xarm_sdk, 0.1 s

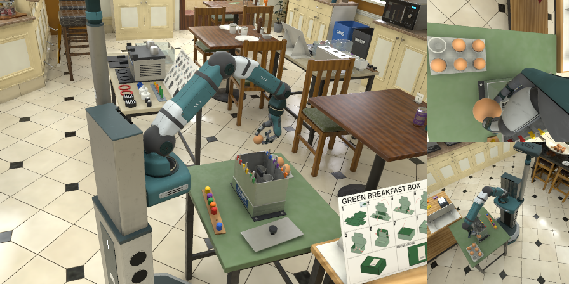R 584 38 222, -41 54 -73, 24 -71 -66, 19, tips 15 23 125, 15 69 125, 6 45 63. Base. Camera -440 -996 1033, 51 69 -51, 82 -57 5
arm.set_servo_cartesian([584.3, 38.1, 222.1, -138.1, 9.6, 27.0])
arm.set_gripper_position(171)
arm.move_thumb(14.8, 22.9, 124.5)
arm.move_index(15.4, 69.1, 125.4)
arm.move_middle(6.5, 45.2, 63.1)
base.move(0.0, 0.0, 0.0)

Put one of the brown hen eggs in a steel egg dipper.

arm.set_servo_cartesian([562.3, 29.5, 234.3, -138.8, 17.7, 12.8])
arm.set_gripper_position(35)
arm.move_thumb(15.8, 34.6, 122.3)
arm.move_index(16.8, 57.7, 122.6)
arm.move_middle(6.5, 44.4, 63.8)
base.move(-0.1, 0.0, 0.0)
